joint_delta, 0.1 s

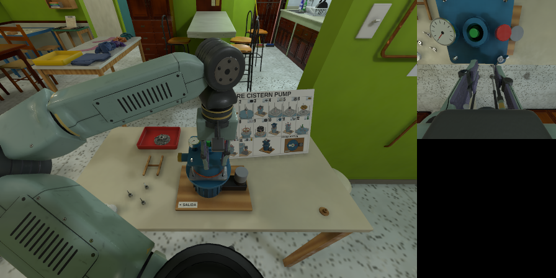R joints -69 109 57 129 54 101 110, 521 -18 256, 0 -1 -100, 0 -100 1, 34. Torso joints 619. Base. Head 0 43. Camera 239 0 594, 73 0 -68, 0 -100 0

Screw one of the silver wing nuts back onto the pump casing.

R523519491519479482457500 B500500500
